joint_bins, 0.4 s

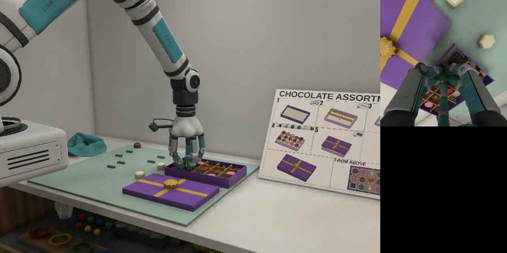R joints 2 42 99 0 39 2, 609 -15 55, 0 0 -100, 100 -7 0, 24, tips 0 -20 147, 18 -6 146, 11 15 147, -12 17 147, -20 -7 147. Torso joints 734. Base. Camera -185 -714 401, 74 64 -21, 65 -76 -1

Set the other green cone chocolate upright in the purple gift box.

128 128 128 128 128 128 40 128 122 130 134 127 130 132 134 131 124 134 131 120 126 131 128 128 128 128
